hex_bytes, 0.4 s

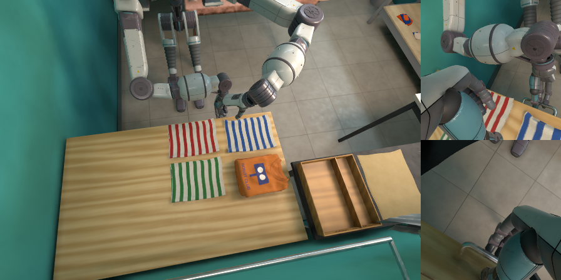R 99 1118 541, 13 53 -84, -9 85 52, 28, tips 21 34 153, 30 82 155, 6 82 155. L 132 851 441, 3 98 -17, 90 -11 -43, 44, tips 21 -26 153, 30 -90 155, 6 -90 155. Base. Camera 1814, 3 94 33, 100 -3 0

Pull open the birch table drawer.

800800800800800800DF47FE84C7F68007A08018007B9801800800800800800800A1E800800800800800800800800800800800800
